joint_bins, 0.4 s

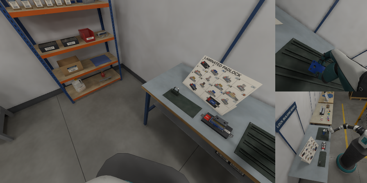R joints -16 62 77 14 -35 71, 380 -704 76, 15 -18 -97, 65 -72 23, 27, tips 16 25 124, 24 67 125, 7 67 124, -10 43 56, -22 42 51. Torso joints 441. Base. Camera 67 14 691, 66 19 -73, 26 -96 0

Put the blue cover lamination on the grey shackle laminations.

129 128 127 129 129 127 33 128 128 128 128 128 128 128 128 128 128 128 128 128 128 128 128 182 210 110
